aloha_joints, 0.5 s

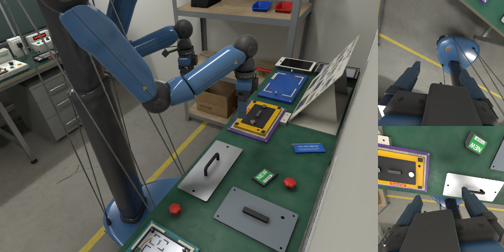R joints -35 19 94 0 -113 35, 458 46 991, 0 0 -100, 0 -100 0, 94. L joints 14 -37 145 0 -108 -14, 202 246 980, 0 0 -100, 0 -100 0, 94. Torso joints 789. Base. Camera 504 -763 1537, -24 75 -61, 97 24 -9
[0.244, -0.643, 2.527, -0.001, -1.881, -0.243, 1.00, -0.605, 0.333, 1.644, 0.000, -1.976, 0.605, 1.00, 0.789, 0.000, 0.000, 0.000]

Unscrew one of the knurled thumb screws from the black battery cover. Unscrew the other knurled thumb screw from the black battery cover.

[0.232, -0.646, 2.529, -0.002, -1.881, -0.232, 1.00, -0.603, 0.330, 1.649, 0.001, -1.977, 0.603, 1.00, 0.789, 0.077, 0.110, -0.001]
